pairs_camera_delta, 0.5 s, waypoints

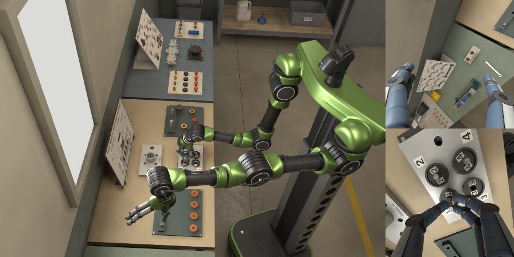R -42 161 2082, 0 71 71, 93 26 -26, 8, tips 0 -10 145, 12 18 147, -12 11 148. L -164 330 1338, -51 68 53, 79 13 60, 126, tips 0 75 145, 12 -74 147, -12 -74 147. Base. Camera 2561, 4 -68 -73

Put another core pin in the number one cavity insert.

R: position x=+0 y=+5 z=+5 rotation rx=-0.6 ry=+0.3 rz=-0.3 grip=-8 thumb thumb_x=+0 thumb_y=+5 thumb_z=-2 index index_x=+0 index_y=+0 index_z=+0 middle middle_x=+0 middle_y=-8 middle_z=-3 | L: position x=+0 y=+0 z=+0 rotation rx=+0.3 ry=+0.4 rz=-0.4 | base forward=+0 left=+0 turn_left=+0.0
